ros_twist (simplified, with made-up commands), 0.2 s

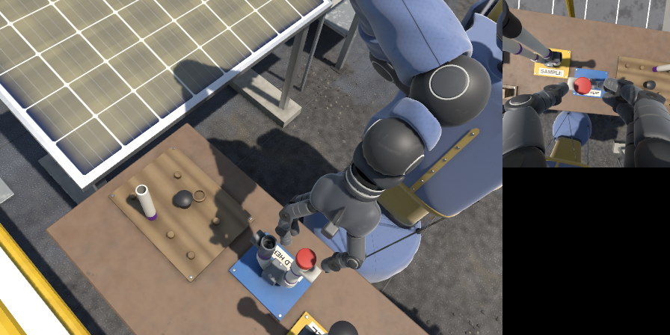R 694 18 284, 33 4 -94, 19 -98 2, 61, tips 0 -43 177, 15 41 178, -15 41 178. Base. Camera 946 72 939, -36 -33 -87, -77 63 8

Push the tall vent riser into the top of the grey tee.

twist: {linear: {x: 0.038, y: -0.175, z: 0.043}, angular: {x: 0.10, y: -0.44, z: -0.03}}
gripper: {position: 0.065}
thumb: {thumb_x: 0.000, thumb_y: 0.000, thumb_z: 0.000}
index: {index_x: 0.000, index_y: 0.000, index_z: 0.000}
middle: {middle_x: 0.000, middle_y: 0.000, middle_z: 0.000}
cmd_vel: {linear: {x: 0.000, y: 0.000}, angular: {z: 0.00}}
